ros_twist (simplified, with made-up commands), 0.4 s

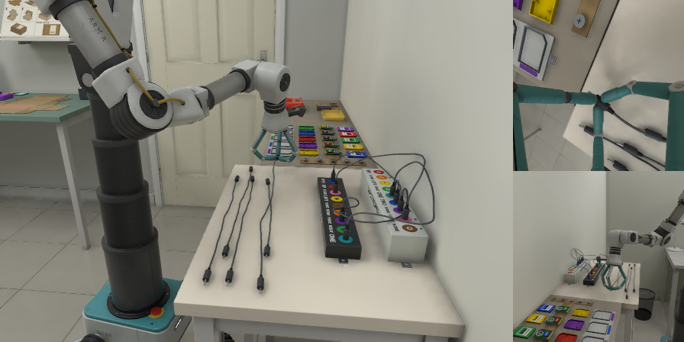R 406 225 21, -1 35 -94, 3 -93 -35, 8, tips 0 -9 165, 10 5 167, -10 5 166. Base. Camera 611 -817 426, -24 90 -38, 97 25 0

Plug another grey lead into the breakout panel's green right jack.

twist: {linear: {x: 0.016, y: -0.030, z: 0.105}, angular: {x: -0.25, y: -0.05, z: 0.57}}
gripper: {position: 0.000}
thumb: {thumb_x: 0.000, thumb_y: 0.000, thumb_z: 0.000}
index: {index_x: 0.000, index_y: 0.000, index_z: 0.000}
middle: {middle_x: 0.000, middle_y: 0.000, middle_z: 0.000}
cmd_vel: {linear: {x: 0.000, y: 0.000}, angular: {z: 0.000}}
